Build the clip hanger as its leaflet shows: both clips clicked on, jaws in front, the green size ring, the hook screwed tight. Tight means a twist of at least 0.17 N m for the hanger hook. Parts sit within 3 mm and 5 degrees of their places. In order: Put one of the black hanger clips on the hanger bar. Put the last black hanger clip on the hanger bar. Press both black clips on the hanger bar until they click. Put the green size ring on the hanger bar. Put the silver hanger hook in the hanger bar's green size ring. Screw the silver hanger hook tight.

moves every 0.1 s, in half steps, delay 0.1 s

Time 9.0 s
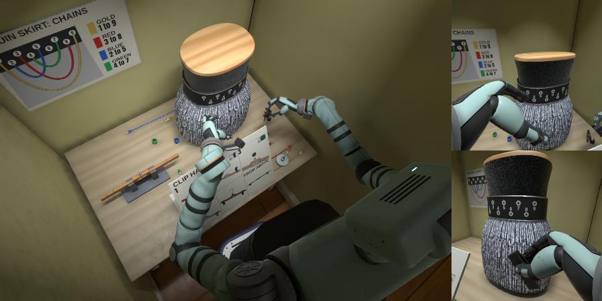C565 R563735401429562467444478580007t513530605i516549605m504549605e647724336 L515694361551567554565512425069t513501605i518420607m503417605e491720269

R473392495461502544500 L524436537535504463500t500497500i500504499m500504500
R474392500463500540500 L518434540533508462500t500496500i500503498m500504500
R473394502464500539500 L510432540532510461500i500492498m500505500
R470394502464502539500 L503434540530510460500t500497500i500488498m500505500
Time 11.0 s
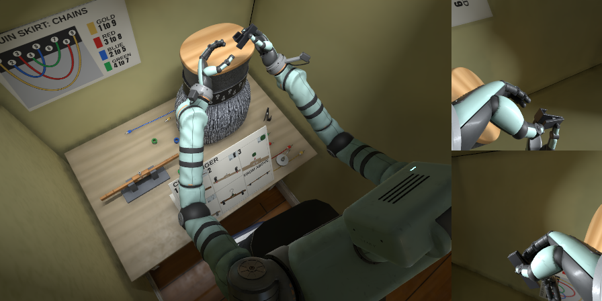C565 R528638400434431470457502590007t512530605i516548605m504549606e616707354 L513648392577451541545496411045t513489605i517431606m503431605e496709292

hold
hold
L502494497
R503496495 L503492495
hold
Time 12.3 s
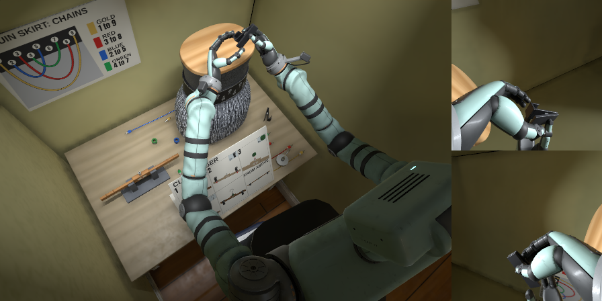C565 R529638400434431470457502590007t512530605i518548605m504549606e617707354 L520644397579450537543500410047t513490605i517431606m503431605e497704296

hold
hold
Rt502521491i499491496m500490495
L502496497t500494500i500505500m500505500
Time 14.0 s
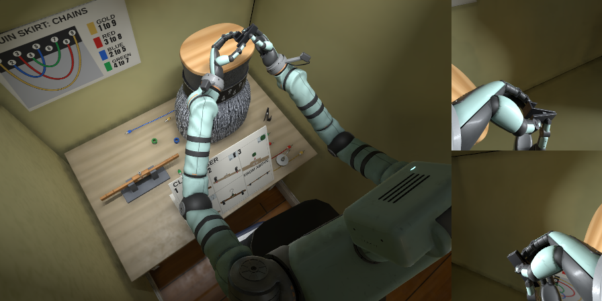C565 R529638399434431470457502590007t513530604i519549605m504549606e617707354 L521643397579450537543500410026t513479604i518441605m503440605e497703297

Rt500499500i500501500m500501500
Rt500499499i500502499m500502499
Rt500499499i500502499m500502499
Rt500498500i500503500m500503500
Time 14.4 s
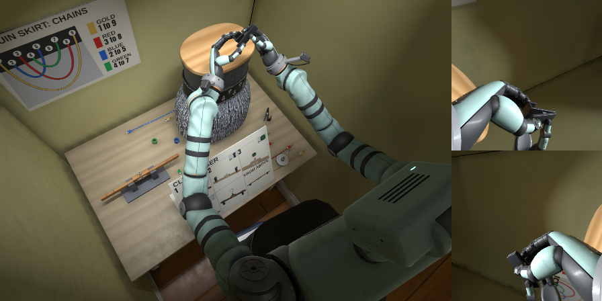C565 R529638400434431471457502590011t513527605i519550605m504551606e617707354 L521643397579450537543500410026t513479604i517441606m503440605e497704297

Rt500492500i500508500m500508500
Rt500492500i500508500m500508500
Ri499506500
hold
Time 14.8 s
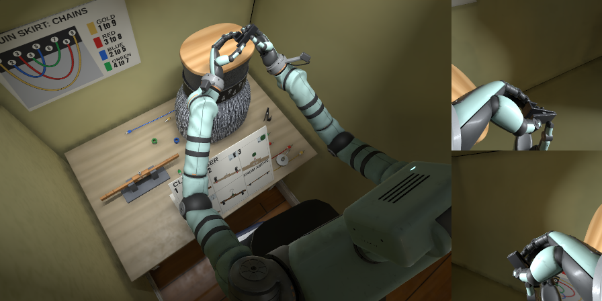C565 R529638400434431470457502590024t513521604i519557605m504558605e617707354 L521643397579450537543500410026t513479604i517441606m503440605e497704297

hold
hold
R504500498
R512506500
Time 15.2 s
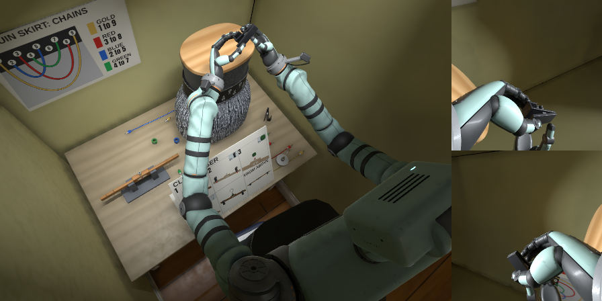C565 R529638399434431470457502590029t513519604i518559605m504560605e617707354 L521643397579450537543500410026t513479604i517441606m503440605e497704297

R519514503
R526520507
R531526510
R533528511
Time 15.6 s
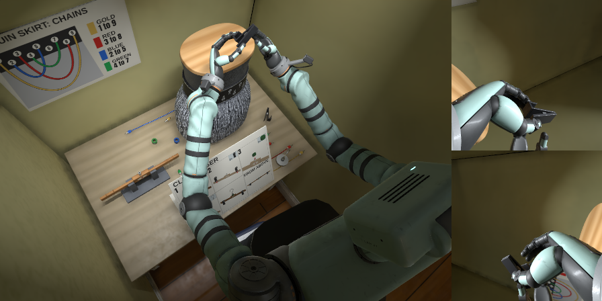C565 R533643401434431470457502590029t513519604i518560605m504560605e617711351 L521643397579450537543500410026t513479604i517441606m503440605e497704297

R526522507
R513510501 Lt501481495
hold
hold
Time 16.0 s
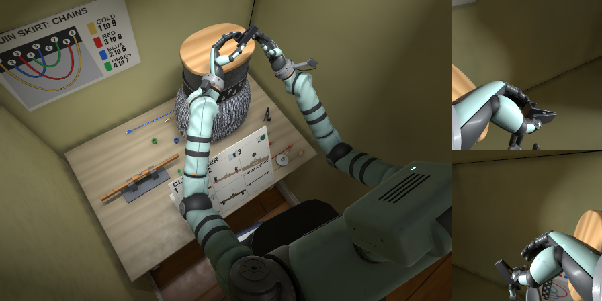C565 R537647403434431471457502590029t513519604i518560605m504560605e618714347 L521643397579450537543500410026t513480604i517442606m503441605e497704297

hold
L486516481496500510500
L469536464490500520500
L449548449486500529500
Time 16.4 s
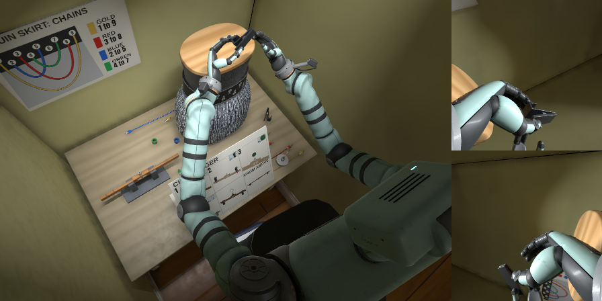C565 R538647403434431471457502590029t513519604i518560605m504560605e618714347 L519646395581455538543500410026t513480605i517442605m503441605e495704295

L434556439485502535500
L426560437484504540500
L423560439486506541500
L422560444486508541500
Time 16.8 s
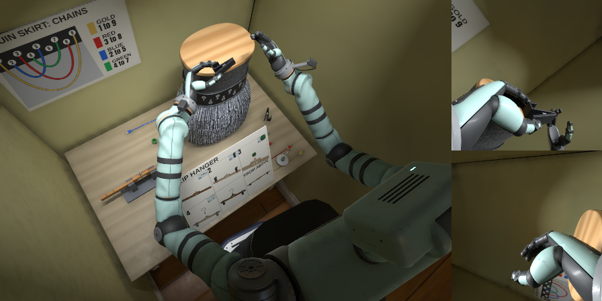C565 R537647403434431470457502590029t513519604i518560605m504560605e618714347 L507658384589479541542501409026t513480605i517442605m503441605e481705281

L422560444486506541500
L424562445485504543500
L424564445485504543500
L424566447485502543500
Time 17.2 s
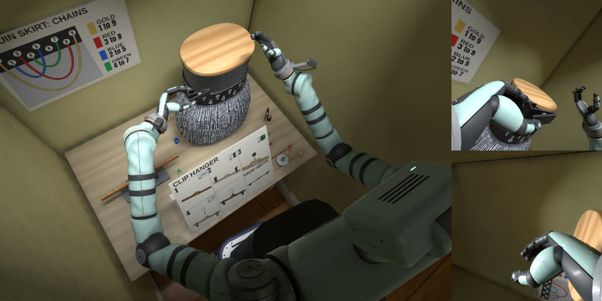C565 R537647403434431470457502590029t513519604i518560605m504560605e618714347 L487676371591516538538503408026t513480605i517442605m503441605e471701268

L426566449485500543500
L431570449485496543500e483490459
L438574452485494543500e489496458
L443578452482490543500e493498455
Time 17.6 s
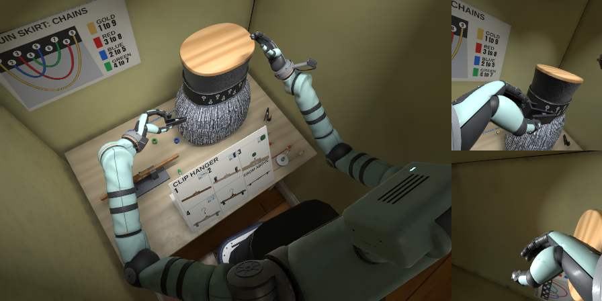C565 R537647403434431470457502590029t513519604i518560605m504560605e618714347 L472691361583544536538504408026t513480605i517442605m503441605e466698257

L444582453482486543500
L448582455484484544500
L451584455484482544500
L452586453482482543500
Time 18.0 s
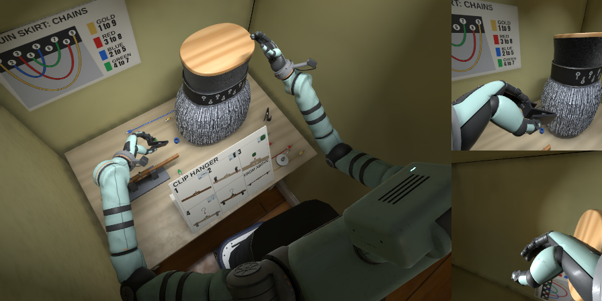C565 R537647403434431470457502590029t513519604i518560605m504560605e618714347 L457713349556575535546507412026t513480605i517442605m503441605e465699246

L453584451479482544500
L451582450478482543500
L448578448478484543500
L444572443474486541500
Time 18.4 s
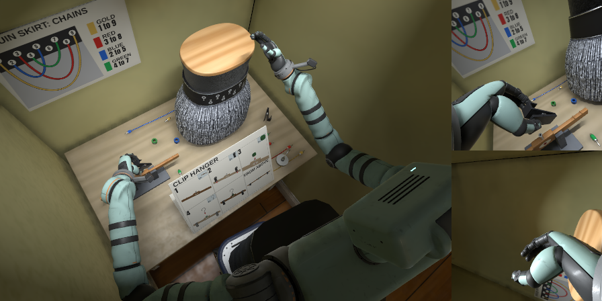C565 R537647403434431470457502590029t513519604i518560605m504560605e618714347 L444733338524593528555510417026t513480605i517442605m503441605e466701236

L440568441471488538500e510514488
L435566442469490537500
L433566446469492535500t502480494
L436564459471494531500
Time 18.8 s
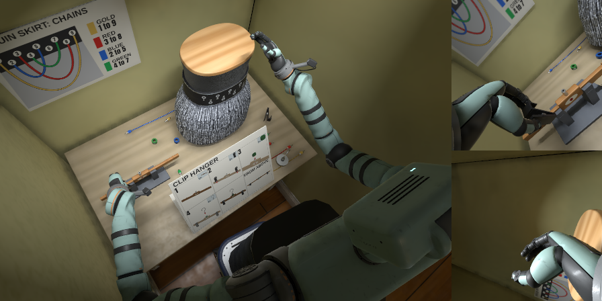C565 R537647403434431470457502590029t513519604i518560605m504560605e618714347 L429749324495600507559509420026t513480605i517442605m503441605e468703232

L441562477475496524500
L458554499482496517500
L476542516492498509500
L491520514
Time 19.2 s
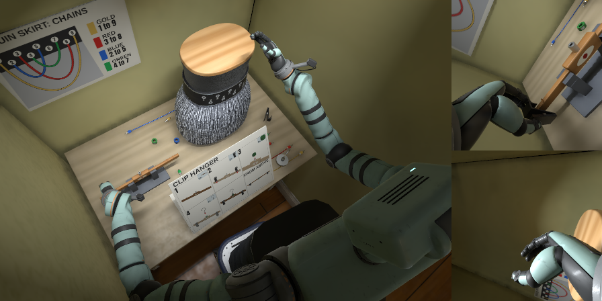C565 R537647403434431471457502590029t513519604i518560605m504560605e618714347 L416763320479597491560505420026t513480605i517442605m503441605e470706239

hold
hold
hold
hold
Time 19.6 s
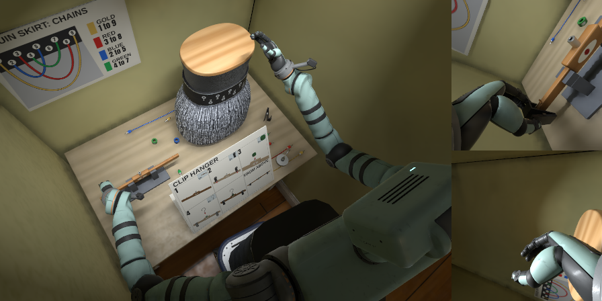C565 R537647403434431470457502590029t513519604i518560605m504560605e618714347 L415765321479597491560505420026t513480605i517442605m503441605e470707242

L502496501499500502500
L501498506500500500500
L500498512503502499500
L499500513504502500500
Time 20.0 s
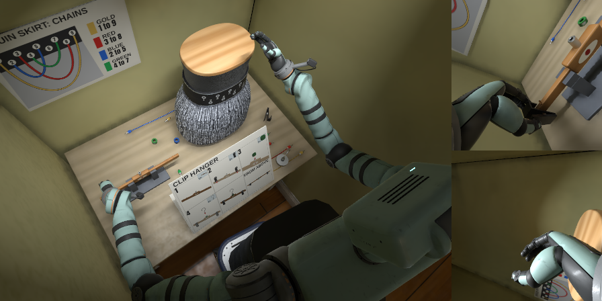C565 R537647403434431471457502590029t513519604i518560605m504560605e618714347 L415765323479597491560506420026t513480605i517442605m503441605e470707243

L500506507
L501510503
L501512498
L503512499
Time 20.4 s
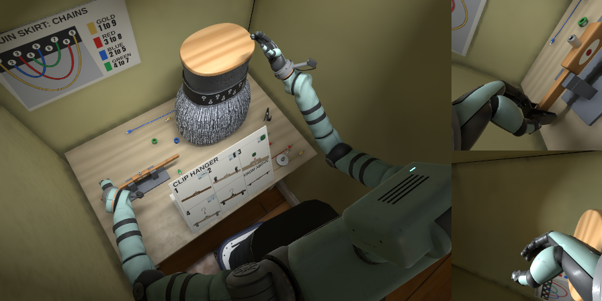C565 R537647403434431470457502590029t513519604i518560605m504560605e618714347 L415768324478597492559507420026t513480605i517442605m503441605e471707245

L503512499
L503508499
L503504499
L503500499
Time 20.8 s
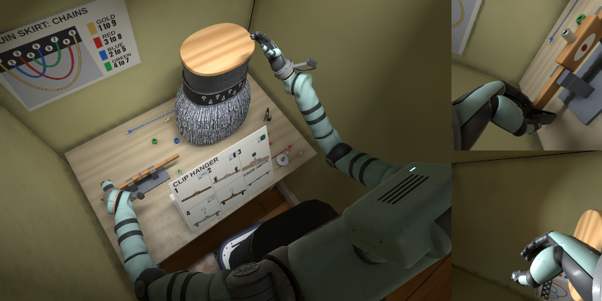C565 R537647403434431470457502590029t513519604i518560605m504560605e618714347 L415770324479597493559507420026t513480605i517442605m503441605e472708246

hold
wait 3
L504496500
hold
hold
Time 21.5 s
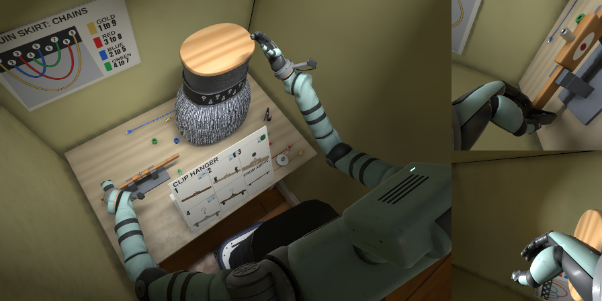C565 R537647403434431470457502590029t513519604i518560605m504560605e618714347 L415771324478597493559507420026t513480605i517442605m503441605e472709246

Lt502484496i500510498m501505499
Lt501495499i500504499m500502499
Lt500501500i500499500m500499500
Lt500501500i500499500
Lt500501500i500498500m500498500
Lt500502500i500498500m500497500
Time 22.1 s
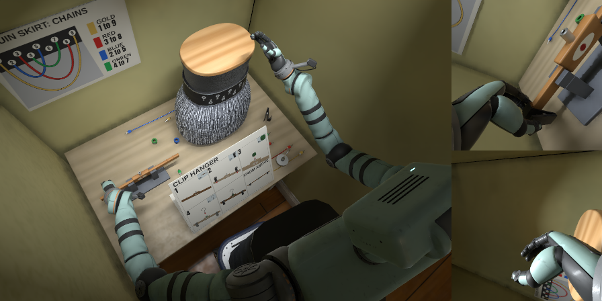C565 R537647403434431470457502590029t513519604i518560605m504560605e618714347 L415771324478597493559507420029t513482605i517441606m503440605e472709246

Lt500506500i500494500m500494500
Lt500507500i500493500m500494500
Lt500505500
hold
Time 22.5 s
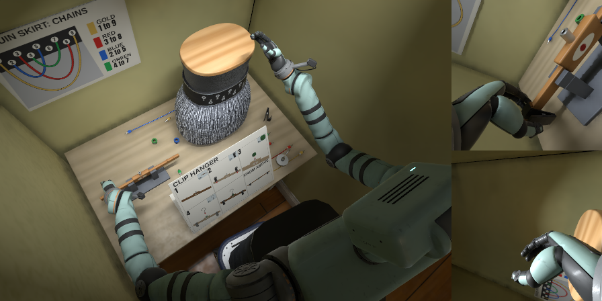C565 R537647403434431470457502590029t513519604i518560605m504560605e618714347 L415771324478597493559507420039t512487605i517435606m503434605e472709246

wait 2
L502494501
L503484499
L504472498
L503462499
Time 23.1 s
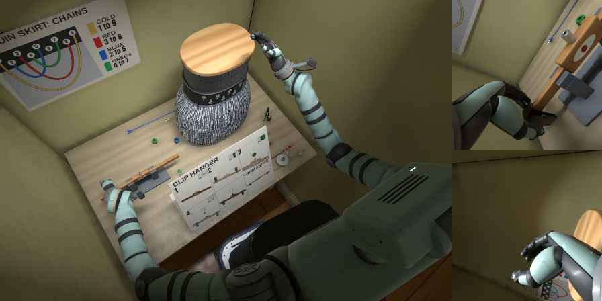C565 R537647403434431470457502590029t513519604i518560605m504560605e618714347 L415771325478597493559507420044t512489605i517433606m503433605e472708246

R503494495502500501500 L506454502
R504484479511500498500e511494509 L518442513498496503500
R505472463520498494500e523490517 L531432526496490510500
R506466454523498493500 L551430546494484517500
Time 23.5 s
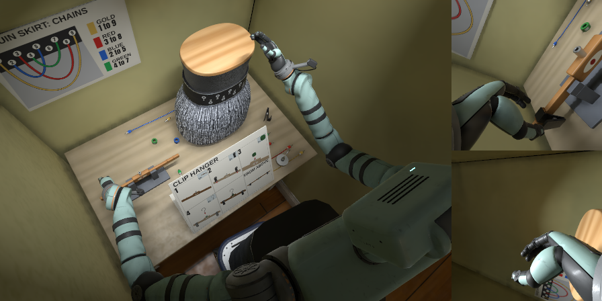C565 R537647402434431469457500590029t513519604i518560605m504560605e619714348 L416762325478597492559507420044t512489605i517433606m503433605e470706244

R506462449526498493500 L565432562492478523500
R506462449529498492500 L572436569491474530500
R505462447531498491500 L574438573490472531500
R505458444534498491500 L575440576487470532500
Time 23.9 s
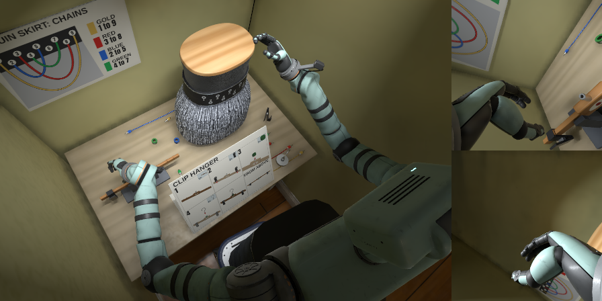C565 R537640391431442457456486589029t513519604i518560605m504560605e624711352 L427748336466593484569513428044t512489605i517433606m503433605e476711256

R505454439535498489500 L578440575489470533500
R505456437535496489500 L578438575489470533500
R506454435534496491500 L574440573488472530500e568464621
R504456438530498490500 L570444568490476527500
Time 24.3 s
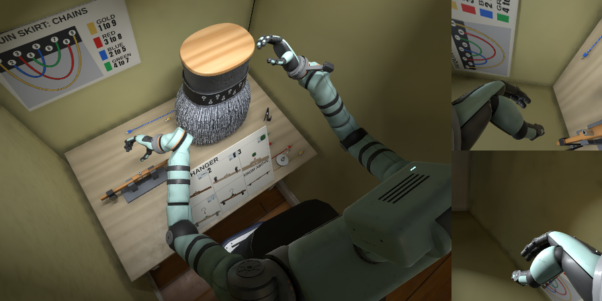C565 R537632378428461443453468582029t513519604i518560605m504560605e629704359 L442735352451581468579525444044t512489605i517433606m503433605e490712282

R502460444526498493500 L562448558492480523500
R502470456520498494500 L549460545494486517500
R501478468515498495500 L533474530495492511500
R500488481 L516486512498496506500
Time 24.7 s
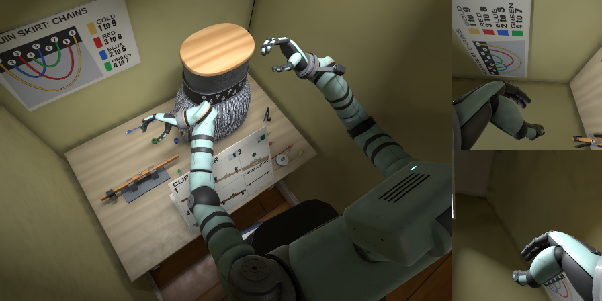C565 R538624366427478435450454573029t513519604i518560605m504560605e632696365 L456723366444568453582537456044t512489605i517433606m503433605e504702302

R498494489
L499496497
hold
hold
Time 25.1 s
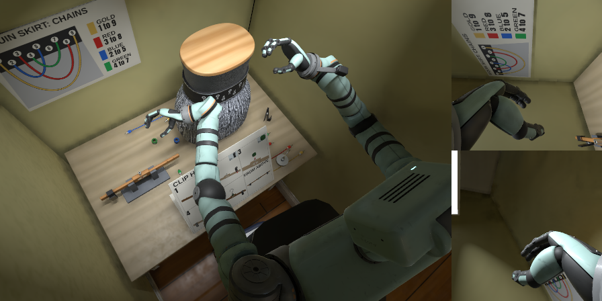C565 R538623363427483434448451570029t513519604i518560605m504560605e632694366 L459721369443565450582540458044t512489605i517433606m503433605e506699305

hold
L500498496
L499498494
hold
hold
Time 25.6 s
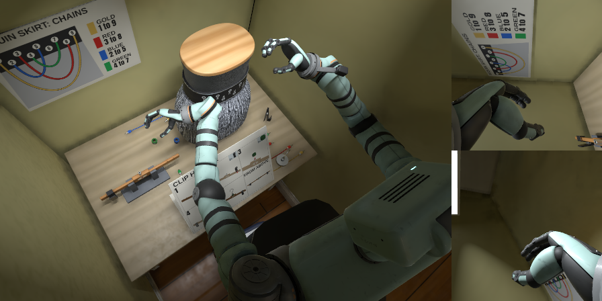C565 R538623363427482434448451570029t513519604i518560605m504560605e632694366 L459721368443565450581540458044t512489605i517433606m503433605e506699305

hold
hold
B502507502
B505519507
L492500495 B507531511
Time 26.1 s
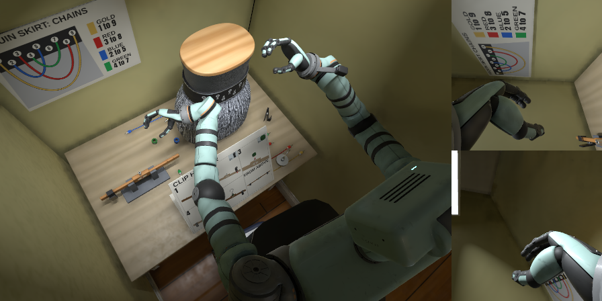C565 R537622363427482434448451570029t513519604i518560605m504560605e630694366 L457720368442565450581540458044t512489605i517433606m503433605e505699305

B510542515
B512551518
B513556520
B513559521
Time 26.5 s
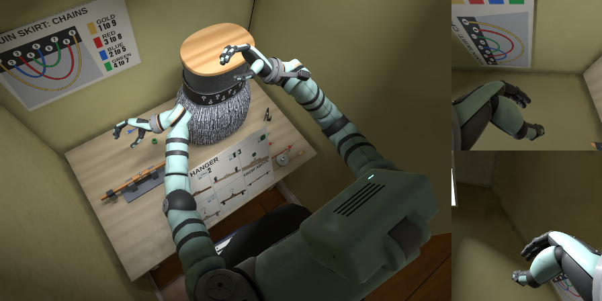C565 R510623355431483430444451567029t513519604i518560605m504560605e608694363 L431721356445565447584540462044t512489605i517433606m503433605e485699296

B513558520
B513554519
R507496498 B511547517
B509537513
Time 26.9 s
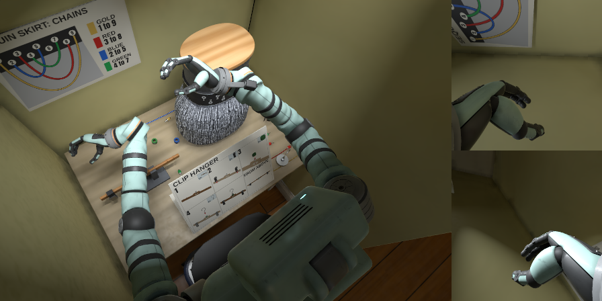C565 R483623345434483427441451564029t513519604i518560605m504560605e577694358 L404721341448565445586540467044t512489605i517433606m503433605e459700284

B506525509
B503513505
hold
hold
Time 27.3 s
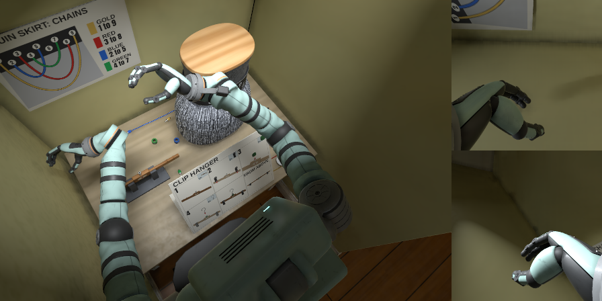C565 R468623339437483425439451562029t513519604i518560605m504560605e563695355 L389721333450566443587539470044t512489605i517433606m503433605e446700277

hold
hold
hold
hold
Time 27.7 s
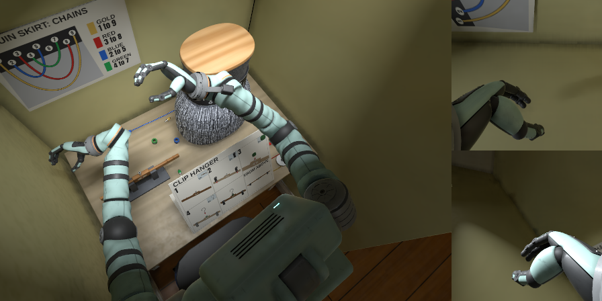C565 R470623340437482425439451563029t513519604i518560605m504560605e563694355 L391721333450565443586540469044t512489605i517433606m503433605e446699277

hold
hold
hold
hold
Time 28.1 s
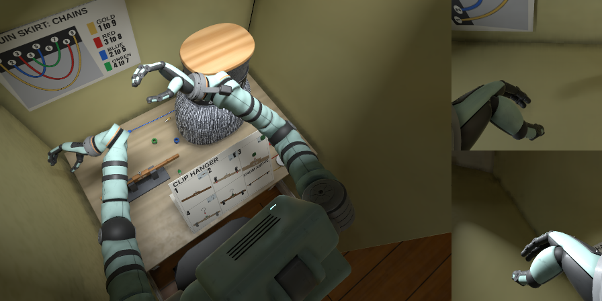C565 R470623339437482425439451563029t513519604i518560605m504560605e563694355 L390721333450565443587540469044t512489605i517433606m503433605e446699277

L500496497
R498496496
R500494494e495502509 Le496512502
Re494504513 Le493522502
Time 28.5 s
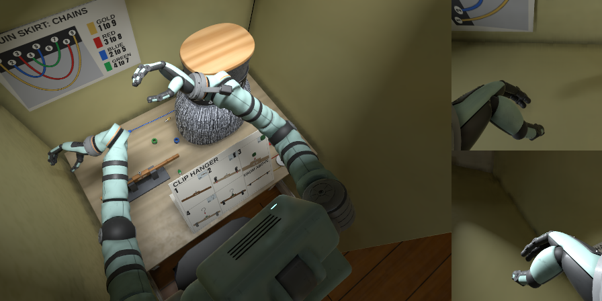C565 R470622339437482425439451563029t513519604i518560605m504560605e563694355 L390721333450565443587540469044t512489605i517433606m503433605e446699277

Re493506515 L501496496e493528502
Re490504515 L500492497e495526503
Re489508517 Le493532505
Re487510518 Le491534508
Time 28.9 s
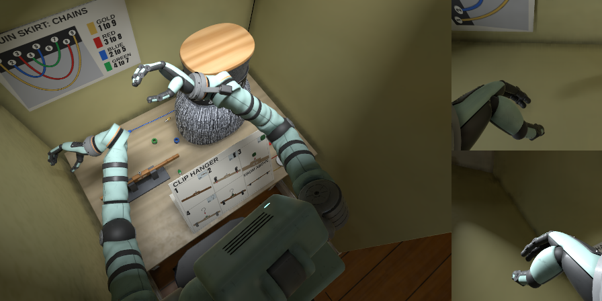C565 R470622339437483425439451563029t513519604i518560605m504560605e561695358 L390721333450565443587540469044t512489605i517433606m503433605e445706277

Re485510518 L501494498e492536509
Re483512520 Le491538511
R503494497e480512520 Le490540512
Re480512520 Le491540514
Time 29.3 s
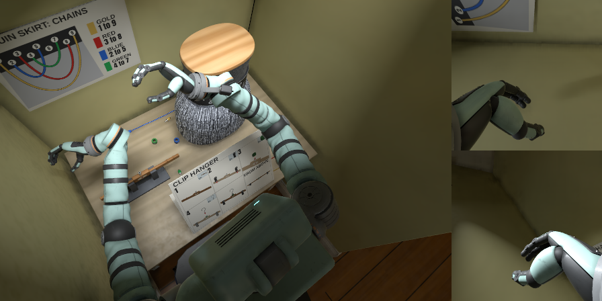C565 R470623339437483425439451563029t513519604i518560605m504560605e559698362 L391721333450565443587540469044t512489605i517433606m503433605e443715278

Re479512519 Le491540514
Re479512519 L501494496e490538515
Re477512518 Le491538516
Re477512518 Le492536519
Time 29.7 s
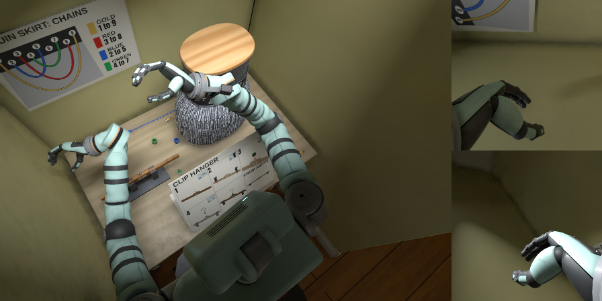C565 R470622339437483425439451563029t513519604i518560605m504560605e554701366 L391720333450566443587540469044t512489605i517433606m503433605e441724281

Re480512517 Le490536521
Re481510516 L500498497e489534519
R501498496e483510514 Le490528518
Re485510511 Le493522515
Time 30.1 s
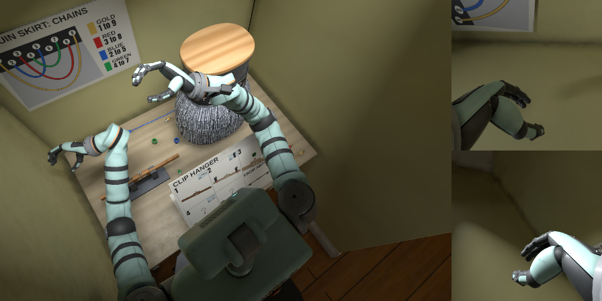C565 R470622339437483425439451563029t513519604i518560605m504560605e550703370 L390721333450565443587540469044t512489605i517433606m503433605e439733285

Re488508508 Le494518513
R501498496e489508507 L503498497e495514512
Re493508505 L501500498e496510507
R501500498 Le498504506
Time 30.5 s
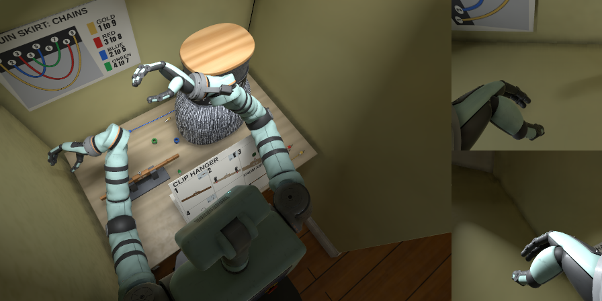C565 R470622339437483425439451563029t513519604i518560605m504560605e547704372 L391720333450565443587540469044t512489605i517433606m503433605e438738287

hold
hold
R501502498501500498500
R504518514505500494500
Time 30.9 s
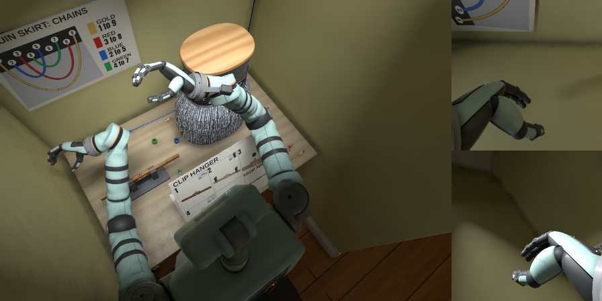C565 R470622339437483425439451562029t513519604i518560605m504560605e547704373 L390720333450565443586540470044t512489605i517433606m503433605e438739288

R511538533510502488500
R524558543518504479500 L501500498
R534574550523506473500
R542584546524506468500e574524502
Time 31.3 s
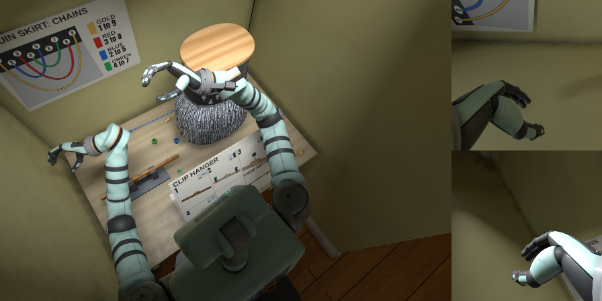C565 R473633347434498425435453559029t513519604i518560605m504560605e557705375 L390721333450565443587540469044t512489605i517433606m503433605e438739288

R547588540523506467500
R551588535523508467500
R554588532524510465500
R558586531521508466500
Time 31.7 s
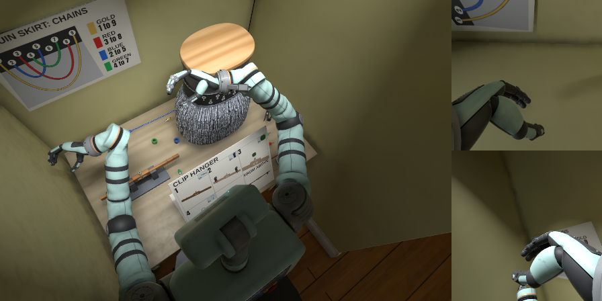C565 R484654357432527432428460556029t513519604i518560605m504560605e575709374 L391721333450565443587540469044t512489605i517433606m503433605e438739288

R561584530518508466500
R561584530518508466500e571508478
R561584530517508467500
R562582532516508469500
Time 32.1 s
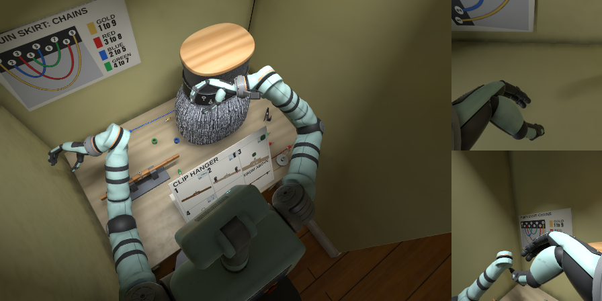C565 R498675365438552442423471556029t513519604i518560605m504560605e593711370 L391721333450565443587540469044t512489605i517433606m503433605e438739288

R565578534515508470500
R567576538513508472500
R567576541512508473500e547516466
R570574544511508475500e537520469
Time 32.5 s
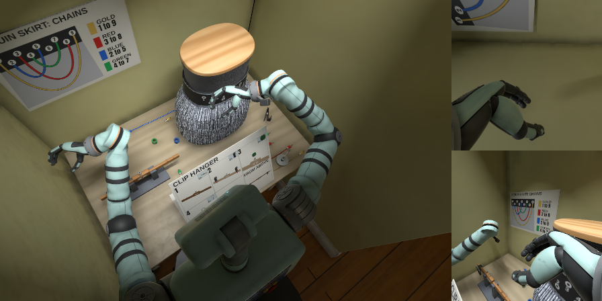C565 R511691372446568451421480558029t513519604i518560605m504560605e608712362 L391721333450565443587540470044t512489605i517433606m503433605e438739288

R571572547508506475500
R571572549507506477500
R571570549508504478500
R572568551507502480500
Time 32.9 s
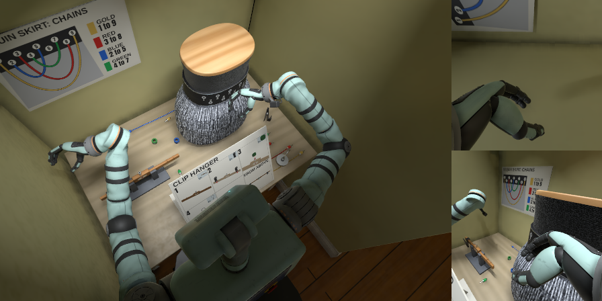C565 R529710384458580458422491561029t513519604i518560605m504560605e617717354 L391721333450565443587540469044t512489605i517433606m503433605e438739288

R571568552508502481500e511518483
R568568552510500479500e503522490
R567570554512498479500e498522493
R566572556515496479500e495520496
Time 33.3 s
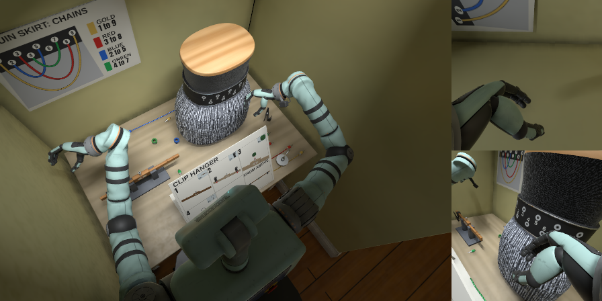C565 R546726396470588463421498561029t513519604i518560605m504560605e621721350 L391721333450565443587540469044t512489605i517433606m503433605e438739288

R564574554515494479500e490522499
R561578552519490477500e485528503
R555580549525486474500e479534503
R549584547532482472500
